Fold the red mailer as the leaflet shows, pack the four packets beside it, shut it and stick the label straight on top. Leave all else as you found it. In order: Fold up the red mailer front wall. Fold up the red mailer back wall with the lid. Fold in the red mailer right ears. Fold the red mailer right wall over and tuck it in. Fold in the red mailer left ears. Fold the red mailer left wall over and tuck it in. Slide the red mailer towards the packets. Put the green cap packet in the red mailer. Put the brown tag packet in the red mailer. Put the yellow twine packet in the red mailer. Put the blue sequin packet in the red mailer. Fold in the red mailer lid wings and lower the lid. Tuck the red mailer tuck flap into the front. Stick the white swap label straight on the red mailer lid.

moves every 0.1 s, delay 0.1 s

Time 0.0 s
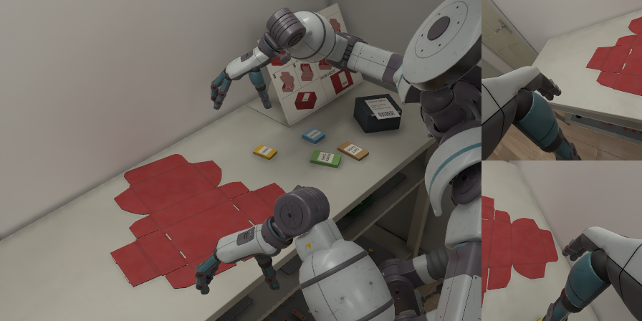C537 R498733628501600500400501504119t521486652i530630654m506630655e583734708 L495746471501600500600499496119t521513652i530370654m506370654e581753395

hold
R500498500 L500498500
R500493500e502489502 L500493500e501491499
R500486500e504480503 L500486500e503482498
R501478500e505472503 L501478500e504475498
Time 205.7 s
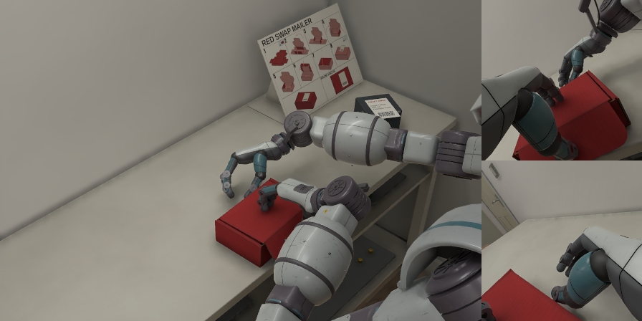C537 R495773579473557423406500533030t522533653i530583655m506583655e633730561 L524768546474594522571534439087t520497653i530390655m506389654e503753419

L514503487503500503500t503496500
R501500499 L518498485501500501500e504506494
R504499497 L518491485499500498500e503502500
R505500497 L513483489e501499505
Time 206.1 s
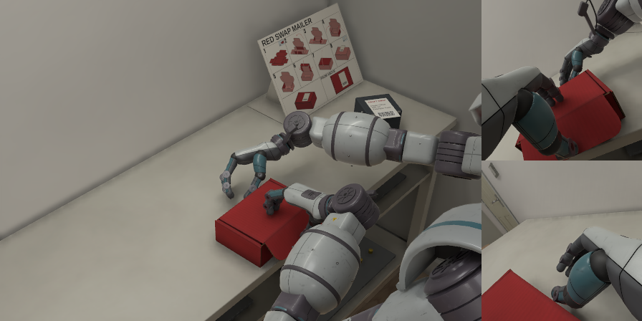C537 R495774579473557422405500533030t522533653i530583655m506583655e633730561 L528768542473593523571536439083t522493654i530390655m506389654e505756416

R505500497 L508478494e500497507
Rt500499500 L503484498500500501500t500501500
L500493500
R500501500 Lt500501500
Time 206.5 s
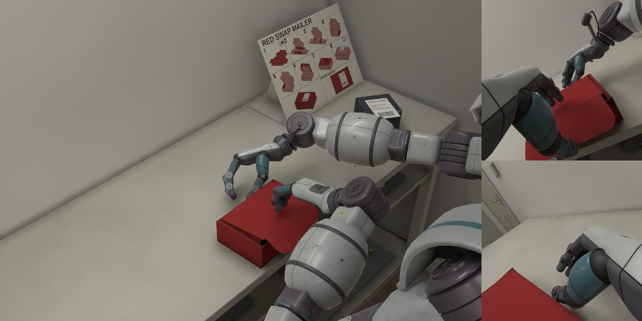C537 R497774577473557422405500533029t521534653i530583655m506583655e636730561 L532761539474594523571534439083t522493653i530390655m506389654e504755418

Lt500502500
Lt499501500
R502500499 L502505498501500501500t499501500
R505500498500501500500t500499500 L505512494502502503500t499501500
R506500498500502500500t500498500 L505515494503502504500
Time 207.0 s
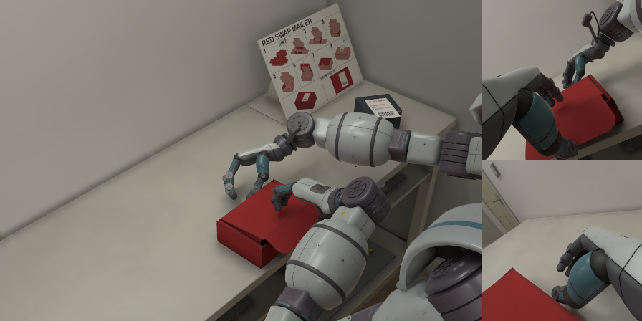C537 R498774577473557422406501533029t521533653i530583655m506583655e637730561 L533763538473593524570536439085t522495653i530390655m506389654e505756416

L500509499505501506500
L496499504505500505500
R500501499 L493493505e494495502
Rt501497501 L492489506502500502500t500496500
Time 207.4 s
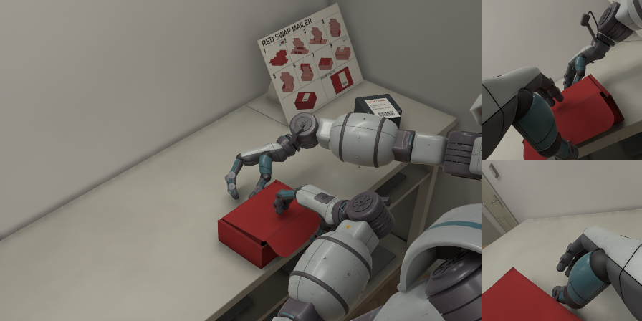C537 R499774577472557423406500534029t521534653i530583655m506583655e639730561 L532764538468590529567543440089t521499653i530390655m506389654e505756414

L492490506504500504500t500494501
L492493507505500506500t501492501
Rt502496501 L490496509506500506500t502491501
L488497511t502489501
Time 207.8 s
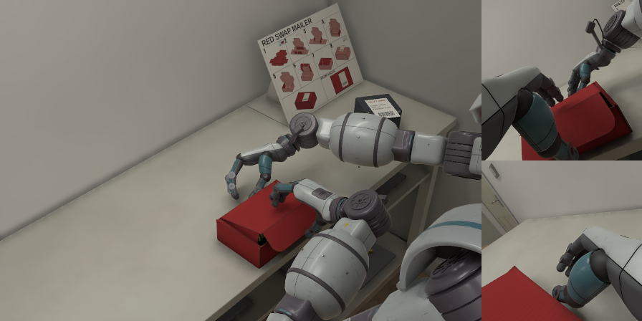C537 R499774577472557423406500534028t520535653i530583655m506583655e639730562 L529761540463587533565549442091t520501653i530390655m506389654e503755415

Rt503495501 L486498512500500500500t503488501e495494505
Rt503495501 L485497513496500495500t503489501e494491511
L484496514492500491500t503491501
L484496514490500489500
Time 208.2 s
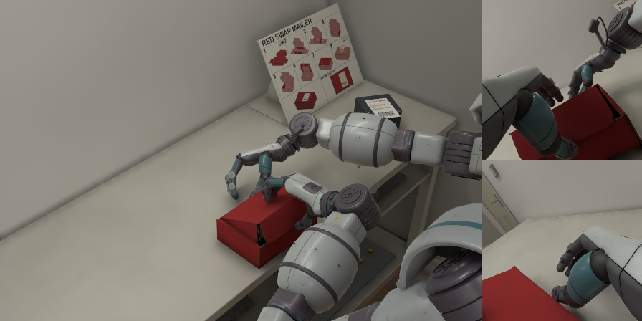C537 R499774577473557423406500534030t521533654i530583655m506583655e639730562 L524760545466589531566546441084t521494653i530390655m506389654e501752416

Rt502496500 L484497514491500489500t502494500
L486500512492500490500t502496500
Rt502497500 L491502509493500491500
L495504505493500491500t502497500e499495511
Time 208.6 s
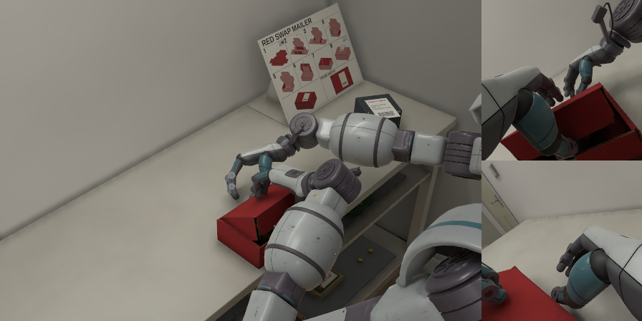C537 R499774577472557423406500534031t521532653i530583655m506583655e639730561 L519760550481597517572526435084t521494653i530390655m506389654e500749424

Rt502497500 L496505504493499491500t502496500e499495510
L496504503493499492500
L497505503493500492500
Rt502497501 L499506501492500491500
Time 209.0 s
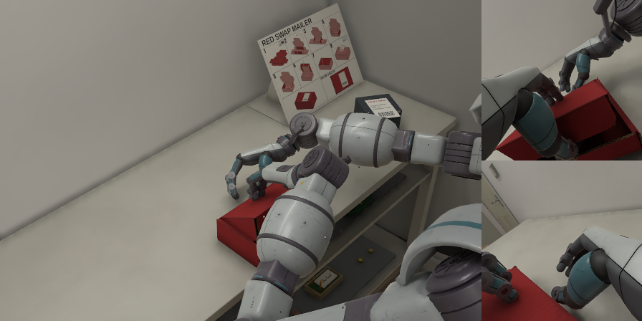C537 R499774577472557423406500534030t522533653i530583655m506583655e639730561 L518761550490599509574514434087t522496653i530389655m506387654e500748427

L501507499491500490500m500504501
L501506499492500491500
L501506499m500505501
Lt500493501m500507501
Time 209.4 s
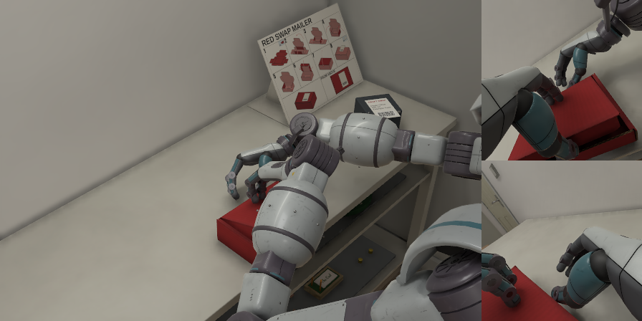C537 R499774577472557423406500534030t521532653i530583655m506583655e639730561 L519761550499600500574501433088t523496653i530389655m506385654e501747430

L501507499
Lm500508502
Lt499493500i500502500m500503501
Lt499492500i500503500
L501507498t499495500i500501500m500502500
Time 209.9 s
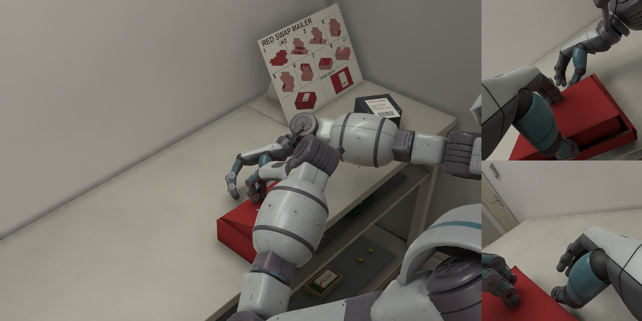C537 R499774577472557423406500534030t521532653i530583655m506583655e639731561 L519761550498600500574501433089t522496653i530389655m505385654e501747431

L502507498t499501500i500496500m500500501
Rt501498500 L503507497t499505500i500493500m500498501
L505506495t500505500i500494500
L509500490501501500500t500504500i500496500
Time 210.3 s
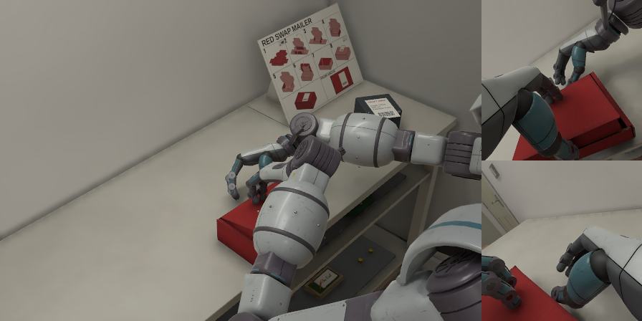C537 R499774577472557423406500534031t522532653i530583655m506583655e639731561 L520762549499600500574500433096t521500653i530384655m505382654e501747430

L514492485504503503500t500502500
L517488482506504505500m501501500e495502484
L519487482505504505500t500499500
Rt500501500 L520489482
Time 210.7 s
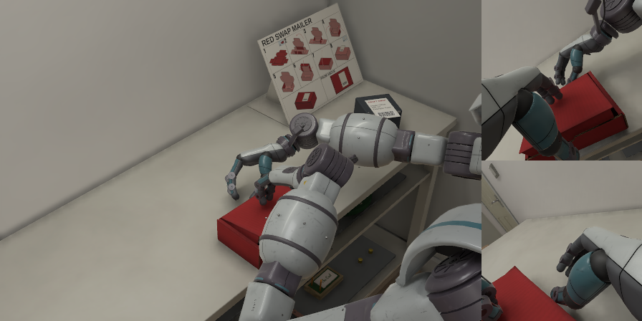C537 R499774577472557423406500534032t522531653i530583655m506583655e639731561 L525759544494600506571508431100t521503653i530382655m506382655e500749426

L520493483
L514502488m499500500
Rt499501500 L508512493
L504518496e501505492
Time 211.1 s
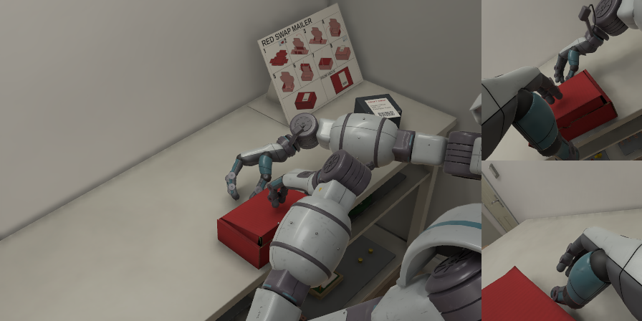C537 R499774577472557423406500534031t522532653i530583655m506583655e639731561 L532758538493599507570510430099t521502653i530382655m506382655e501750423

L503519497500500500500
L503519496
L504518497
L503512498m500501500
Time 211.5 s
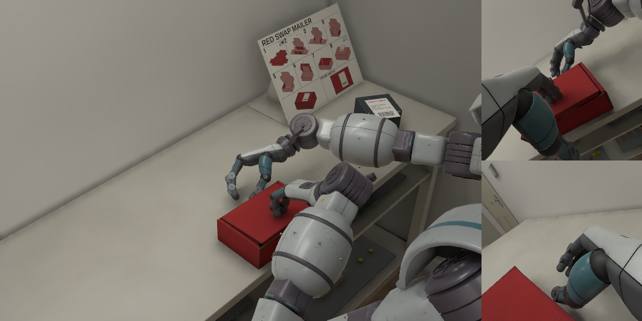C537 R499774577472557423406500534030t521532653i530583655m506583655e639731562 L533765536493599508570510430100t521502653i530382655m505381654e502753419

Lm501502500
hold
Lm501503500
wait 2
R503482512507506500500 L495482497506507491500t500504500i500497500m500499501
R507464523513512500500 L487464493513514483500t500507500i500493500m500494501e478492458
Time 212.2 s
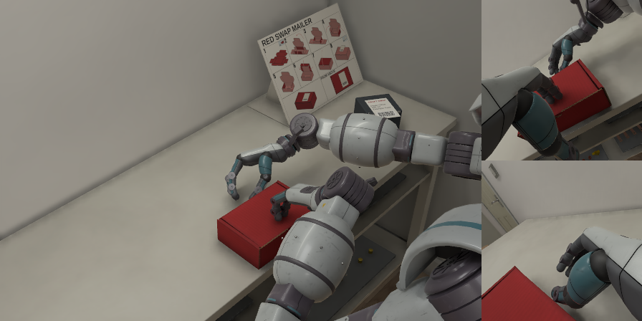C537 R499774577472557423406500534030t521532653i530583655m506583655e639731561 L533767536493599508570511430100t521502653i530382655m506382654e503754418

R518452528517516501500 L469461485518518479500t500509499i500492500m500489500e468485432
R528459523517516501500 L456473478518518478500t500508498i500493499m500490499e469482417
R539474523516515501500 L448484476518517478500t500505499i500496499e473478413
R544485525516515501500 L447487477517516479500i500498499
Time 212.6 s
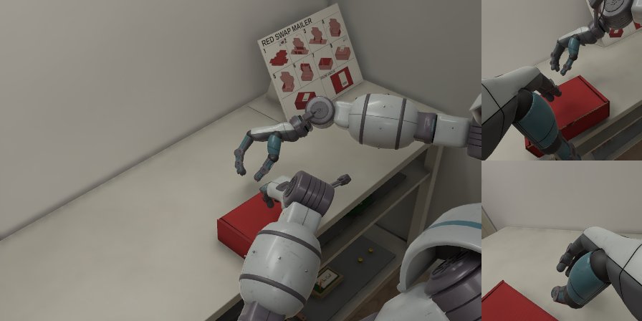C537 R505760587459571443414492551030t521532653i530583655m506583655e657720568 L525755532521595524556509418118t521511652i530372654m506373655e492749395

R545496524514514500500 L450490479516515481500
R542500522513512500500 L453490481515513482500e494486454
R540502520512511500500 L457492483514511483500e507502471
R544503522513512500500 L470495489510507489500e510508486
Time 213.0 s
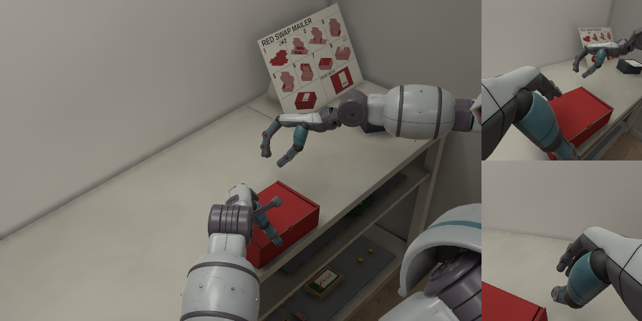C537 R522756597450580468426480564030t521532653i530583655m506583655e679710570 L507750524551579535540514410119t521514652i530375655m506370654e485740370

R548503525514513501500 L485496495505503495500e506504495
R550505525515514500500
R548505524514514500500e539509478
R545505523514513500500e535510478
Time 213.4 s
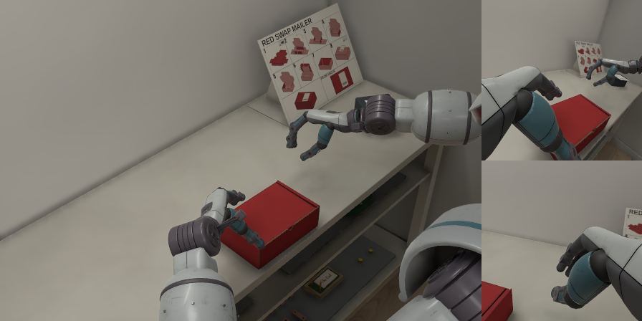C537 R540757607446584493438466571030t521532653i530583655m506583655e696710563 L500748521561570538536518408119t521513652i530375655m506370654e488742366

R544505524514513500500e532513476
R544506523514513500500e529517474
R546506524514514500500e526521471
R547506525515515500500e524525468
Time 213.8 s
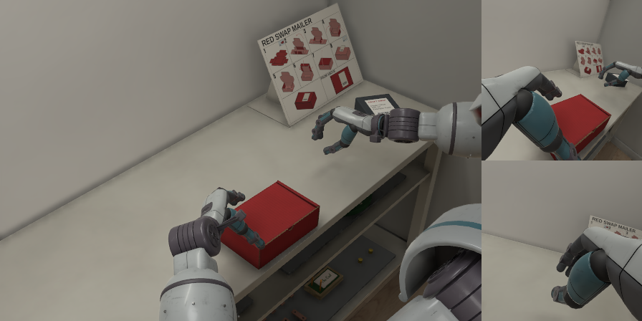C537 R558759617447583518450453573030t521532653i530583655m506583655e709714554 L500748521561570538536518408119t521513652i530375655m506370654e488742366

R550507526516516500500
R553508528517516500500
R555509529517517500500e513542454
R556509531517518500500e505547451
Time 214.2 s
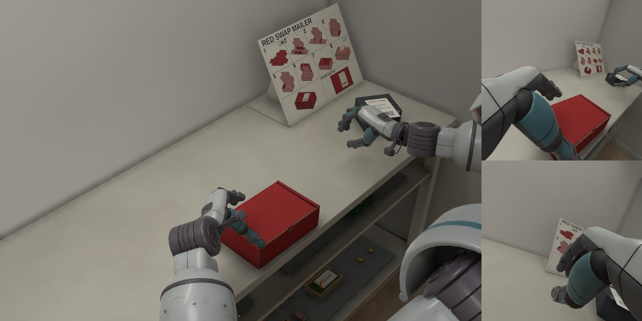C537 R578760628453576545465437569030t521532653i530583655m506583655e718725540 L500748521561570538536518408119t521513652i530375655m506370654e488742366

R557510531517518500500e497550449
R556511530517518499500e489552448
R555511529518518499500e481551451
R555511530518518500500e474549455
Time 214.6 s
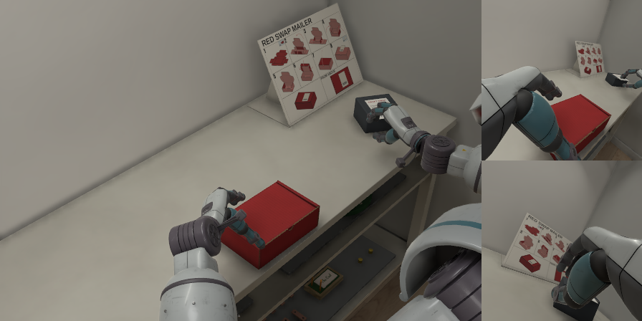C537 R600762641466562570479422559030t521532653i530583655m506583655e719742521 L500748521561570538536518408119t521513652i530375655m506370654e488742366

R545510525514514500500e475538467
R525507514508509500500e483521482 L500500501
Re491508494
hold
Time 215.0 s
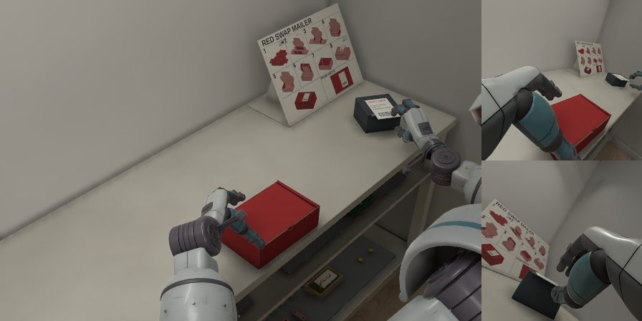C537 R618763651480548586489412546030t521532653i530583655m506583655e711756509 L500748521561570538536518408119t521513652i530375655m506370654e488742366

R501502500
hold
hold
hold
R501501501
